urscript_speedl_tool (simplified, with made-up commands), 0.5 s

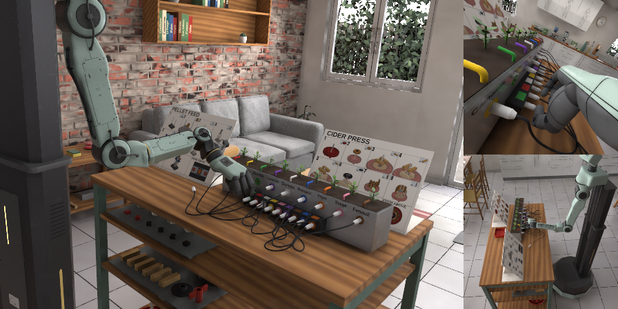R 74 563 1426, 34 94 0, 62 -22 -75, 13, tips 22 35 129, 23 81 131, 8 52 89, -13 48 80. Base. Camera 1468, 2 28 96, 100 -5 0

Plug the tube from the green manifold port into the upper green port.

speedl(in_tool([-0.015, -0.068, -0.152, 0.34, 0.10, -0.46]), a=5)
rq_move(229)
set_thumb([0.000, 0.000, 0.000])
set_index([0.000, -0.004, -0.002])
set_middle([0.000, 0.000, 0.000])
set_ring([0.000, 0.000, 0.000])
set_base([0.000, 0.000, 0.000])
